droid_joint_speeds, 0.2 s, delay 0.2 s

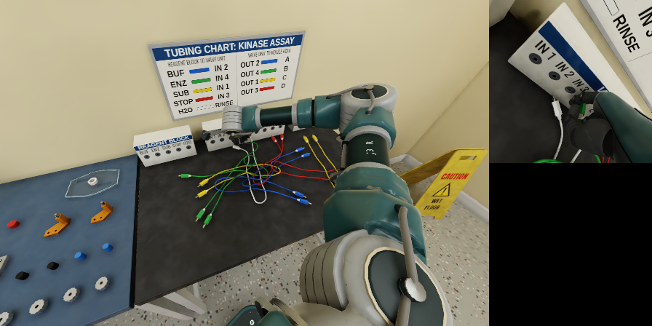R joints 101 67 -116 101 -129 73 -111, 543 -410 48, -17 -22 -96, 86 -50 -3, 0, tips 33 78 95, 29 110 121, 5 40 64, -10 38 59, -22 37 54. Torso joints 665. Base. Head -41 46. Camera 115 -57 537, 53 -45 -72, -65 -76 0

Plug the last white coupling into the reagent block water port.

[-0.02, 0.00, -0.01, 0.00, -0.02, -0.02, 0.02, 1.00, 0.000, 0.000, 0.000, 0.000, 0.000, 0.000, 0.000, 0.000, 0.000, 0.000, 0.000, 0.000, 0.000, 0.000, 0.000, 0.000, 0.000, 0.000, 0.00, 0.00, 0.00]
